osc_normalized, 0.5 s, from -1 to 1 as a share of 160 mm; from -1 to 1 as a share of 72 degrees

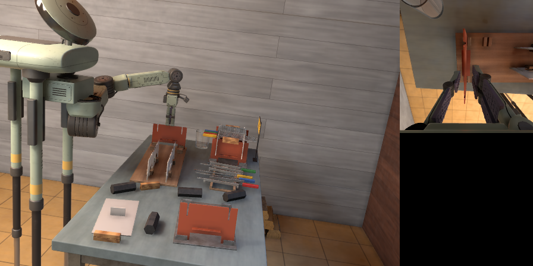R 492 522 152, 0 0 -100, 6 -100 0, 25. Base. Camera 815 -1494 659, -8 96 -26, 99 11 11

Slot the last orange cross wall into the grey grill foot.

[0.001, 0.001, -0.208, 0.000, 0.000, 0.000, 1.00, 0.000, 0.000, 0.000]
